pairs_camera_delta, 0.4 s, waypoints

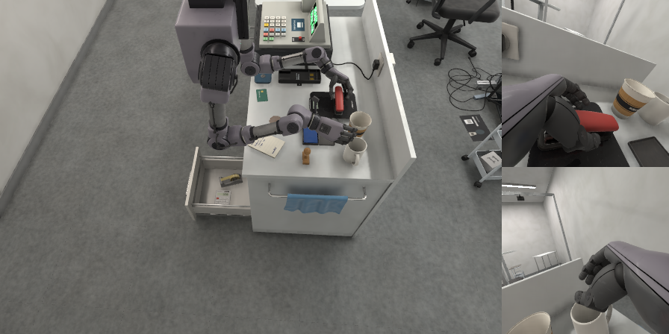R 392 -147 1196, 86 6 51, 42 49 -76, 20, tips 15 29 124, 22 64 125, 5 64 126, -12 65 122, -32 66 110. L 419 -331 1436, -2 100 6, -100 -2 6, 54, tips 15 -13 124, 24 -82 125, 5 -83 126, -14 -82 122, -35 -82 110. Base. Camera 1888, -4 -52 -85

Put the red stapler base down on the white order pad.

R: position x=+0 y=+0 z=+0 grip=+1 thumb thumb_x=+0 thumb_y=+0 thumb_z=+0 index index_x=+0 index_y=+0 index_z=+0 middle middle_x=+0 middle_y=+0 middle_z=+0 ring ring_x=+0 ring_y=+0 ring_z=+0 little little_x=+0 little_y=+0 little_z=+0 | L: position x=+0 y=+1 z=+1 rotation rx=+0.1 ry=+0.0 rz=-0.1 grip=-8 thumb thumb_x=+0 thumb_y=-4 thumb_z=+0 index index_x=+0 index_y=+5 index_z=+0 middle middle_x=+0 middle_y=+6 middle_z=+0 ring ring_x=+0 ring_y=+5 ring_z=+0 little little_x=+1 little_y=+4 little_z=+0
